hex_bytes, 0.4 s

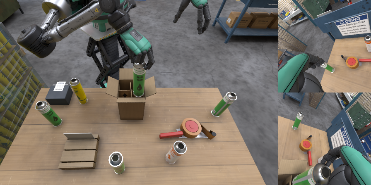R 16 359 432, -1 100 0, 88 1 -48, 46, tips 15 14 124, 24 75 126, 7 76 125, -10 43 56, -22 42 51. L 202 263 555, 0 100 0, -73 0 68, 96, tips 15 12 123, 21 -106 124, 4 -106 125, -13 -107 122, -28 -104 102. Base. Camera 784, 2 78 62, 100 -3 0

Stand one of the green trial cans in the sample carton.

7ED8138C6800800800AAC800800800800800800800800800800800800800800800800800800800800800000800800800800800800800800800800800800800800800800800800
